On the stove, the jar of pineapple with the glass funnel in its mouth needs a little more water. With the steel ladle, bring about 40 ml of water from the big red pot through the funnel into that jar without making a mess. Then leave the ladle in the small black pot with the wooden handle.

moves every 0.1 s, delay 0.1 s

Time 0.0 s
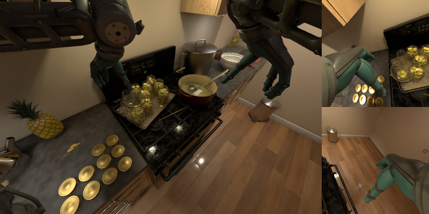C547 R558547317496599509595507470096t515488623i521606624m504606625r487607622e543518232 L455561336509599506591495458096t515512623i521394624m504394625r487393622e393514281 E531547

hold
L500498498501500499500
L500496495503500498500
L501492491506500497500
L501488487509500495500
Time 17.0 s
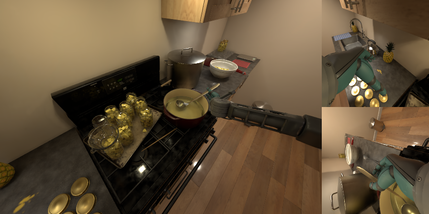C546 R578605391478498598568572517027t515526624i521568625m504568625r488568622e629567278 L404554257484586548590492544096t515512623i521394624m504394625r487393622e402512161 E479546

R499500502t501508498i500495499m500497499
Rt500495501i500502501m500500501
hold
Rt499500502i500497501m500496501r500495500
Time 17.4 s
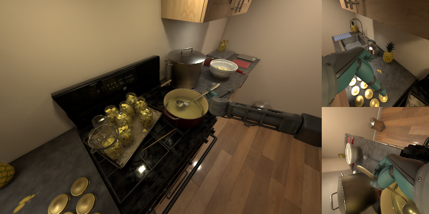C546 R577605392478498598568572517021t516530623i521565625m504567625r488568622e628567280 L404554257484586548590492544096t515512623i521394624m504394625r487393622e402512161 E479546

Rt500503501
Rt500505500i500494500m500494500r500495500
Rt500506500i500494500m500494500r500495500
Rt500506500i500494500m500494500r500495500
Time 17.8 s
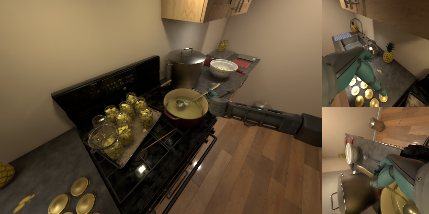C546 R577605392478498598568572517014t515532625i521561626m504561626r488563622e628567280 L404554257484586548590492544096t515512623i521394624m504394625r487393622e402512161 E479546

Rt500505500i500493500m500494500r500494500
Rt500506499i500493499m500494499r500494500
Rt500506499i500494499m500494499r500494500
Rt500505500r500494500
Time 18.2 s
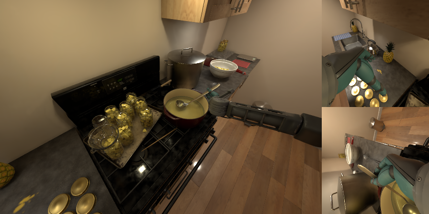C546 R577605392478498598568572517000t515538625i521552626m504554625r488556622e628567280 L404554257484586548590492544096t515512623i521394624m504394625r487393622e402512161 E479546

Rt500505498i500497499m500499499r500493500
Rt502517493i499491496m500496498r500494499
Rt503528486i498485493m500493496r501495497
R500500500t504529485i498485493r501493497
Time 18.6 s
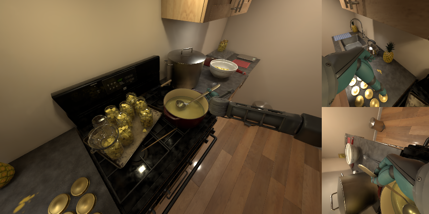C546 R578605392478498598568572517000t515544623i521548624m504551624r487550622e628567280 L404554257484586548590492544096t515512623i521394624m504394625r487393622e402512161 E479546

Rt505524488i500485493m501497498r501498498
Rm501506500
Rm501506500
Ri499486493m500506499
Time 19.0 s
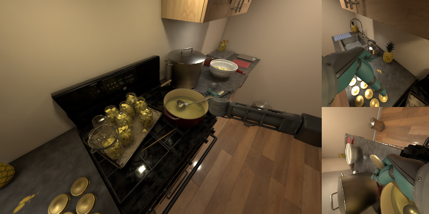C546 R578605392478498598568572517000t511550620i520548624m504556625r488546619e628567280 L404554257484586548590492544096t515512623i521394624m504394625r487393622e402512161 E479546

Rm500506499
Rm500507500
Rm500508501
Rm500508501
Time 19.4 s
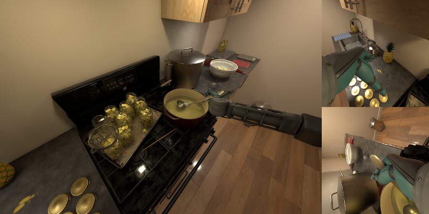C546 R578605392478498598568572517000t511555619i521547624m504565624r488546619e628567280 L404554257484586548590492544096t515512623i521394624m504394625r487393622e402512161 E479546

hold
hold
hold
Rt504491503i500504500m500493500r499517502
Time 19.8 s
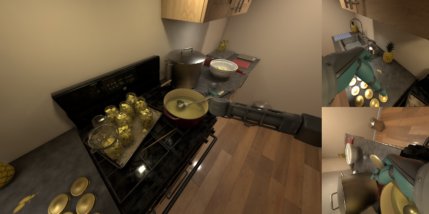C546 R578605392478498598568572517000t511555618i521546623m504571625r488546619e628567280 L404554257484586548590492544096t515512623i521394624m504394625r487393622e402512161 E479546

R500500499500501500500t503475505i502519503m500497500r499523503
R501500498r499519502
R500501497500501500500t503475504i502515503
R501501497500502501500i500509500
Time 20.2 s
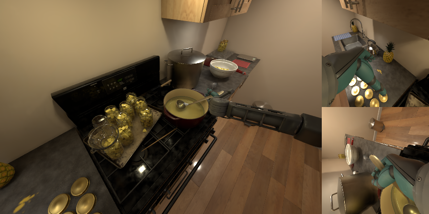C546 R578605391479498598568572516016t514534623i522563626m504568625r487568622e628567279 L404554257484586548590492544096t515512623i521394624m504394625r487393622e402512161 E479546

R500501496500502501500t500494501i499505500
R500501495500503501500
R501501493501503501500t501500501i499501500
R501501493501504501500
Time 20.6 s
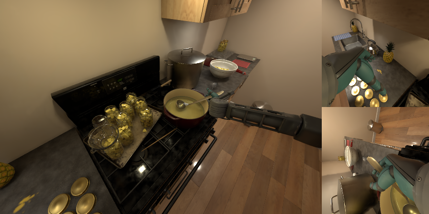C546 R578605389483498598567573513028t514525624i522568626m504568625r487569622e628567279 L404554257484586548590492544096t515512623i521394624m504394625r487393622e402512161 E479546

R501502492500504501500
R500501491500504502500
R501502491501505502500
R501502491501505502500
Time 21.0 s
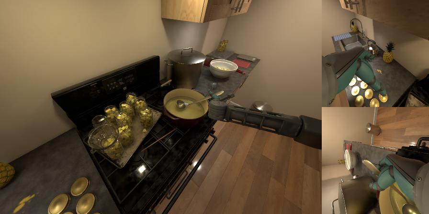C546 R579606385489497599566574510028t515525625i521568626m504568625r487569622e629567279 L404554257484586548590492544096t515512623i521394624m504394625r487393622e402512161 E479546

R501502491501505501500
R502501491500505501500e499497501
R501501492500505502500e498497502
R500501494e500498500
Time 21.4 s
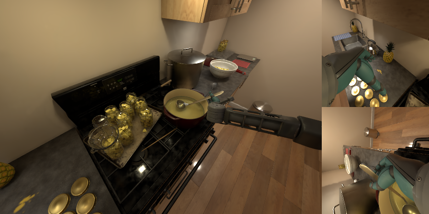C546 R580606382496496600565576506028t515525625i521568626m504568625r487569622e628568280 L404554257484586548590492544096t515512623i521394624m504394625r487393622e402512161 E479546

R500502496500502501500
R501500498
hold
hold
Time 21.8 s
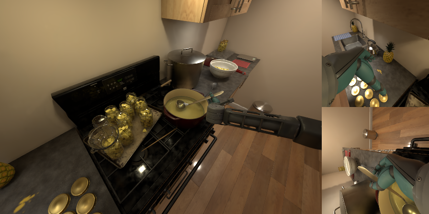C546 R580607380499495600564576504028t515525625i521568626m504568625r487569622e628567280 L404554257484586548590492544096t515512623i521394624m504394625r487393622e402512161 E479546

R500500500
Rt500506500i500493500m500495500r500494500
hold
Rt500506500i500493500m500495500r500494500
Rt500505500i500493499m500495500r500494499
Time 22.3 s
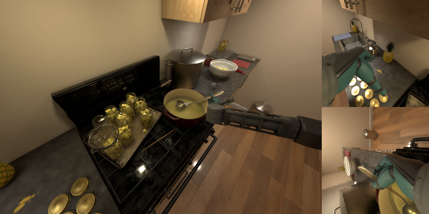C546 R580607380499495600564576504018t515530625i521562626m504564625r487564622e628567280 L404554257484586548590492544096t515512623i521394624m504394625r487393622e402512161 E479546

Rt500505500i500493500m500495500r500494500
Rt500505500i500494500m500495500r500494500
Rt500505500i500494500m500495500r500495500
Rt500505500i500495500m500495500r500494500
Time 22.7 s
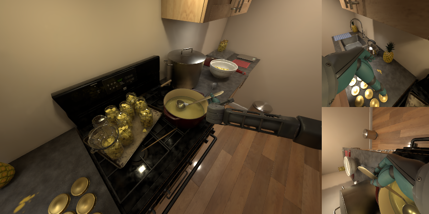C546 R580607380499495600564576504005t515536625i521555626m504558625r487557622e628567280 L404554257484586548590492544096t515512623i521394624m504394625r487393622e402512161 E479546

Rt500502500m500495500r500495500
Rt500502499r500495500
Rt502513495i499492497m501498498r501497499
Rt503525490i498486494m501496497r501496498
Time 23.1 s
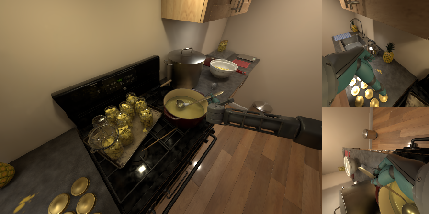C546 R580607380499495600564576504000t514537625i521552626m504553625r487552623e628567280 L404554257484586548590492544096t515512623i521394624m504394625r487393622e402512161 E479546

Rt505532484i498482491m501494495r501494497
Rt504531485m500507500
Rm500506500
Rm500506500
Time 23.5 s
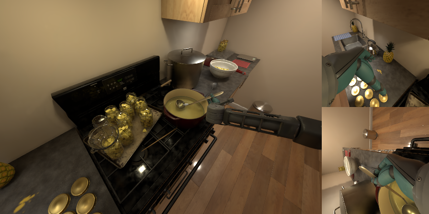C546 R580607380499495600565576504000t514540624i521551625m505555623r487552622e628567280 L404554257484586548590492544096t515512623i521394624m504394625r487393622e402512161 E479546

Rm500506499
Rm500507500
Rm500509501
Rm500508502
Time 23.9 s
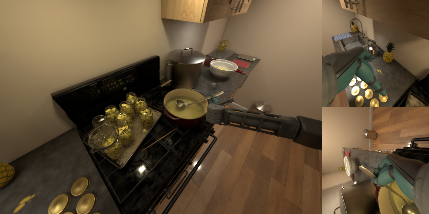C546 R580607380499495600565576504002t514540624i521551625m505563623r487552622e628567280 L404554257484586548590492544096t515512623i521394624m504394625r487393622e402512161 E479546

hold
hold
hold
R500497502499499501500
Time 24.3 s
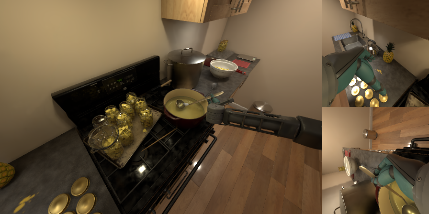C546 R580607380499495600565576504005t514540624i521551625m505570625r487552622e628567280 L404554257484586548590492544096t515512623i521394624m504394625r487393622e402512161 E479546

R500493505498498502500
R500489508497497503500
R499487510495496503500
R499484511494495503500
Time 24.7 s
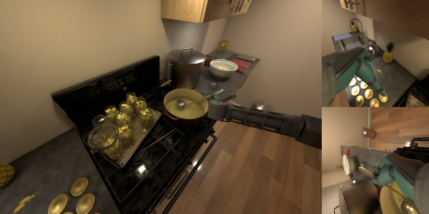C546 R580604383496499600562578503004t514540624i521550625m505570625r486554623e629567279 L404554257484586548590492544096t515512623i521394624m504394625r487393622e402512161 E479546

R499481511495494504500
R500480508495494504500
R501479505496495505500
R501481502497496507500
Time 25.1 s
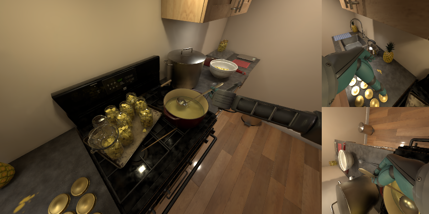C546 R579596386487507599558581502004t513540624i521550625m505570625r486556624e630565277 L404554257484586548590492544096t515512623i521394624m504394625r487393622e402512161 E479546

R502484500498496508500r502488495
R502488499499497506500i499484492
R501491499500498505500t507529486
R500495499
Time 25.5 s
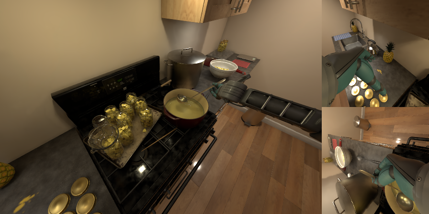C546 R580590386482508598551586502004t512541624i520550625m505570625r485557624e632565274 L404554257484586548590492544096t515512623i521394624m504394625r487393622e402512161 E479546

R501498500500500502500
hold
R500500500
hold
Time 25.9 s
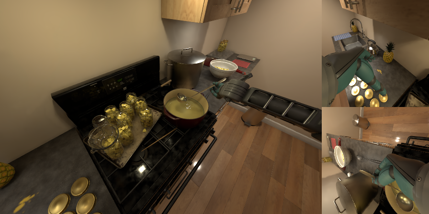C546 R580589386481508598550587502004t512541624i519550625m505570625r485557624e633565273 L404554257484586548590492544096t515512623i521394624m504394625r487393622e402512161 E479546

R500500500
hold
hold
hold
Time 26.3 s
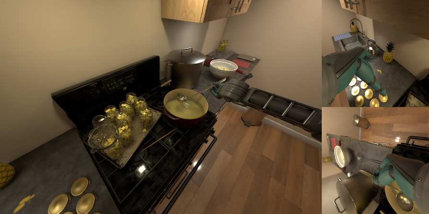C546 R580590386481508598550587502004t512541624i519550625m505570625r485557624e633565273 L404554257484586548590492544096t515512623i521394624m504394625r487393622e402512161 E479546

hold
hold
hold
hold
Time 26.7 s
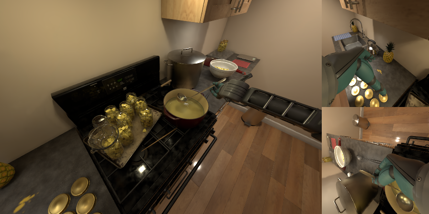C546 R580590386481508598550587502004t512541624i519549625m505570625r485557624e633565273 L404554257484586548590492544096t515512623i521394624m504394625r487393622e402512161 E479546

hold
hold
hold
hold
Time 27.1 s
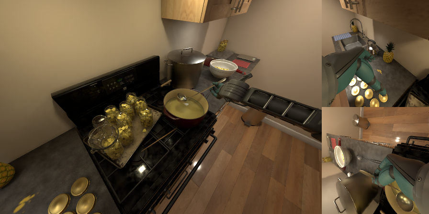C546 R580590386481508598550587502004t512541624i519549625m505570625r485557624e633565273 L404554257484586548590492544096t515512623i521394624m504394625r487393622e402512161 E479546

hold
hold
hold
hold
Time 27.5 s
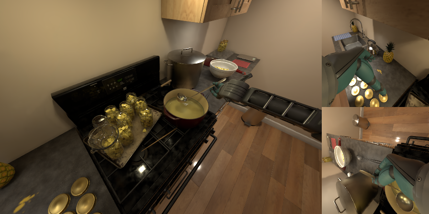C546 R580590386481508598550587502004t512541624i519549625m505570625r485557624e633565273 L404554257484586548590492544096t515512623i521394624m504394625r487393622e402512161 E479546

hold
hold
hold
hold
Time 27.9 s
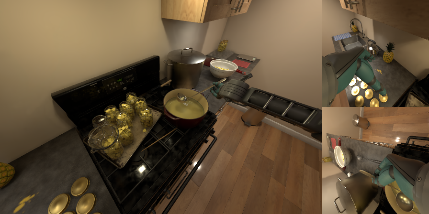C546 R580590386481508598550587502004t512541624i519549625m505570625r485557624e633565273 L404554257484586548590492544096t515512623i521394624m504394625r487393622e402512161 E479546

hold
hold
hold
hold
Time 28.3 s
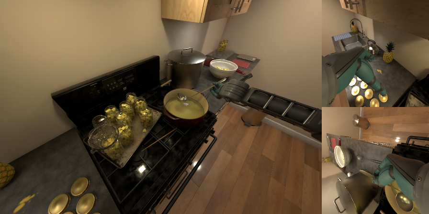C546 R580590386481508598550587502004t512541624i519549625m505570625r485557624e633565273 L404554257484586548590492544096t515512623i521394624m504394625r487393622e402512161 E479546

hold
hold
hold
R502502500500500503500
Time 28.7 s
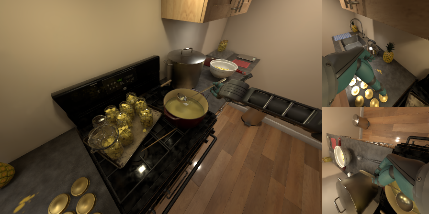C546 R580590386481508598550587502004t512541624i519549625m505570625r485557624e633565273 L404554257484586548590492544096t515512623i521394624m504394625r487393622e402512161 E479546

R503505500500500504500
R502504500500500503500
R500500500
R498493502500499500500
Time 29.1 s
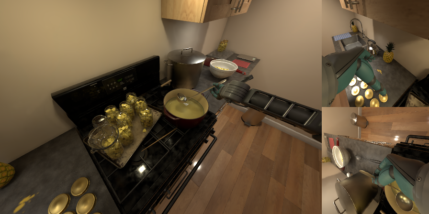C546 R580591386481508598547588502004t512540624i519549625m505570625r485557624e634566273 L404554257484586548590492544096t515512623i521394624m504394625r487393622e402512161 E479546

R496486503500497497500
R493477505501496494500
R490469506501495492500
R485461507501493490500e490482509
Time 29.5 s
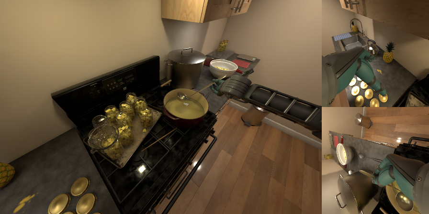C546 R578584388477509597553584505004t512540624i519549625m505570625r485557624e633565274 L404554257484586548590492544096t515512623i521394624m504394625r487393622e402512161 E479546

R481454508502491488500e488480510
R478452508502489488500e487481510
R474456506502488488500
R470461503503486489500
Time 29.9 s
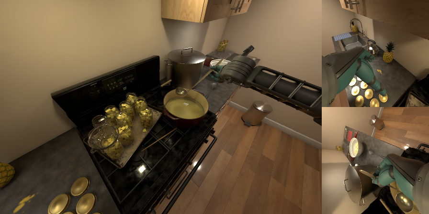C546 R569564391465512593567573515004t512540624i519549625m505570625r485557624e628557278 L404554257484586548590492544096t515512623i521394624m504394625r487393622e402512161 E479546

R467468500503484492500
R465474497502483494500
R464478495502482495500
R463481494502481496500
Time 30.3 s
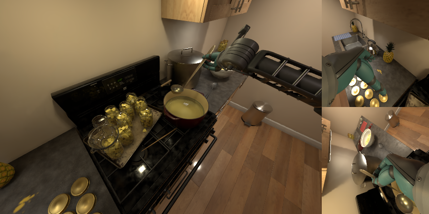C546 R554551390446515583570563534004t512541624i519549625m505570625r485557624e623551281 L404554257484586548590492544096t515512623i521394624m504394625r487393622e402512161 E479546

R462484492502481497500e494492503
R460487491502481498500e493491503
R459489490502481499500
R459490489501481499500
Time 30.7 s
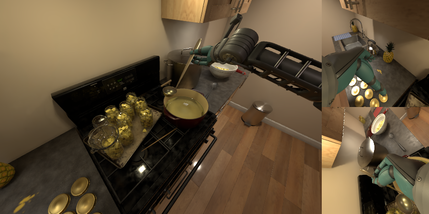C546 R536545386425516565560558555004t512541624i519550625m505570625r485556624e620548282 L404555257484586548590492544096t515512623i521394624m504394625r487393622e402512161 E479546

R457491487501481499500
R456493487501481499500
R456493486501481500500
R455493484501481500500e484494509
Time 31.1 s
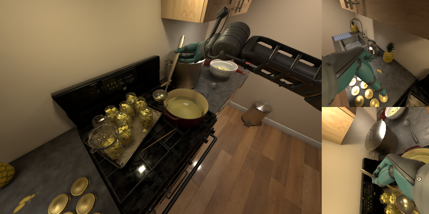C546 R516541379410516541543555571004t512541624i519550625m505570625r485556624e615546286 L404554257484586548590492544096t515512623i521394624m504394625r487393622e402512161 E479546

R455494483501481500500
R454494481501481500500
R453495480501481500500
R452494478501481500500
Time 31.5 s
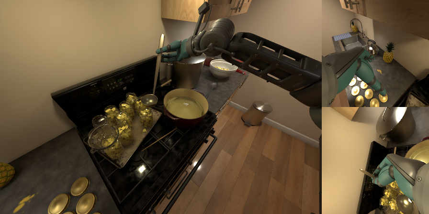C546 R496539371402516515521553582004t512541624i519550625m505570625r485556624e608544291 L404554257484586548590492544096t515512623i521394624m504394625r487393622e402512161 E479546

R452494477502482500500
R453494476503482500500e472498512
R453495475503482500500
R454495474504483500500
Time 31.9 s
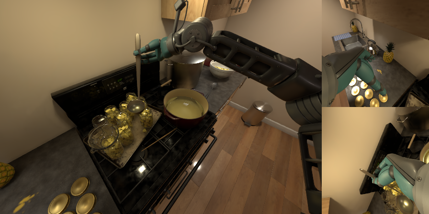C546 R475536360402517488498550587004t512541624i519550625m505570625r485556624e596544296 L404554257484586548590492544096t515512623i521394624m504394625r487393622e402512161 E479546

R454495472504483501500
R455495471505484501500
R456495470507485501500
R458496468510485503500e471503506
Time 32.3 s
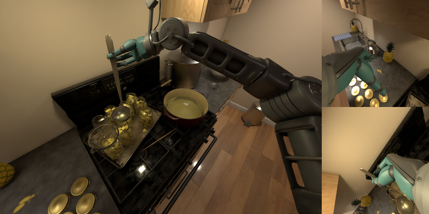C546 R455534346408519466477543587004t512541624i519550625m505570625r485555623e583546301 L404554257484586548590492544096t515512623i521394624m504394625r487393622e402512161 E479546

R461497468511486504500
R466498470512489505500
R471500472513491506500
R477500475512492506500
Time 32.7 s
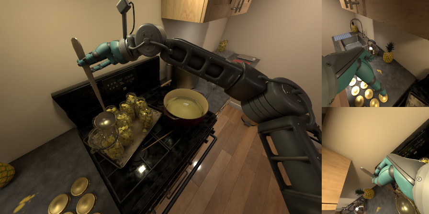C546 R439533332415521452458525587004t512541624i519550625m505570625r485555623e571548303 L404554257484586548590492544096t515512623i521394624m504394625r487393622e402512161 E479546

R482501480510494504500
R487500485507496503500
R491500490505497502500
R496500495502498501500r502491496
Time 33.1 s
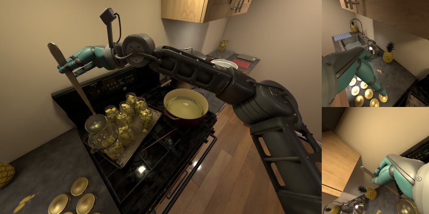C546 R431534324417523449449510586004t513541624i519551625m505570625r485554623e566550304 L404554257484586548590492544096t515512623i521394624m504394625r487393622e402512161 E479546

hold
hold
hold
hold
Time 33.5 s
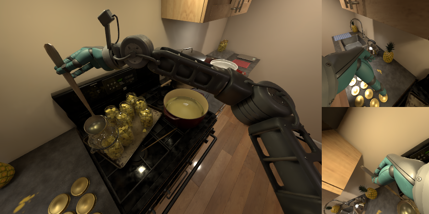C546 R431534323418523448448509585004t513541624i519551625m505570625r485553623e566551304 L404554257484586548590492544096t515512623i521394624m504394625r487393622e402512161 E479546

hold
hold
hold
hold
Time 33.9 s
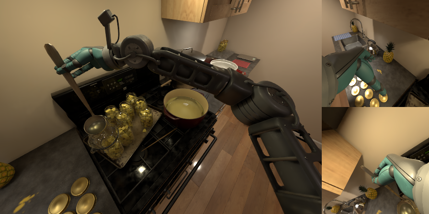C546 R431534323418523448448509585004t513541623i519551625m505570625r485553623e566551304 L404554257484586548590492544096t515512623i521394624m504394625r487393622e402512161 E479546

hold
hold
hold
hold
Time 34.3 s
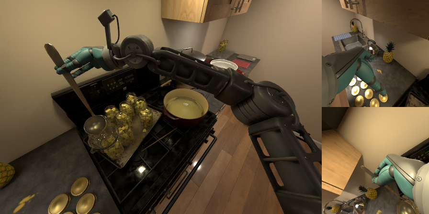C546 R431534323418523448448509585004t513541623i519551625m505570625r485553623e566551304 L404554257484586548590492544096t515512623i521394624m504394625r487393622e402512161 E479546

hold
hold
hold
hold
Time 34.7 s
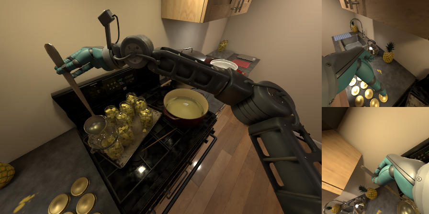C546 R431534323418523448448509585004t513541623i519551625m505570625r485553623e566551304 L404554257484586548590492544096t515512623i521394624m504394625r487393622e402512161 E479546

hold
hold
R501500498502499501500
R503500495505499502500
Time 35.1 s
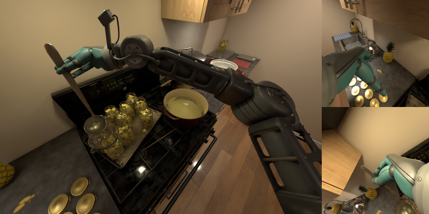C546 R431534323418523448448508585004t513541623i519551625m505570625r485553623e566551304 L404554257484586548590492544096t515512623i521394624m504394625r487393622e402512161 E479546

R505500492507498503500
R507500490509498504500
R507500489510498505500
R507500488510498506500
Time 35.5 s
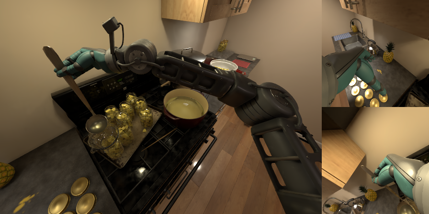C546 R433534320418525449446495584004t513542623i519551625m505570625r485553623e569552304 L404554257484586548590492544096t515512623i521394624m504394625r487393622e402512161 E479546

R507501487510499506500e514499499
R507501488510500506500e515493497
R508500488510500506500e515491496
R508500488509501507500e514495497
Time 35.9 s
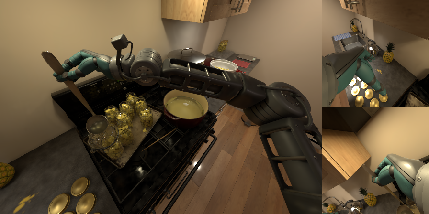C546 R436535314416526452446478581003t513542623i519552625m505570625r485552622e575552304 L404554257484586548590492544096t515512623i521394624m504394625r487393622e402512161 E479546

R508501487509501507500e511505500
R507502486509501506500
R507502486509501506500
R508502486510501507500
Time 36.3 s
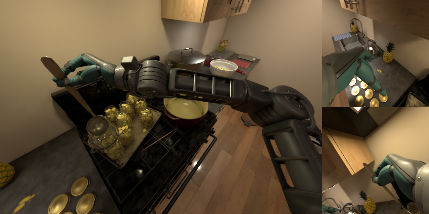C546 R439535309413524456450462578003t514543623i519553626m505570625r486551622e580555304 L404554257484586548590492544096t515512623i521394624m504394625r487393622e402512161 E479546

R509502485512502509500
R510503485512502509500
R510504483513501510500r501496498
R510505482513501510500e494552496
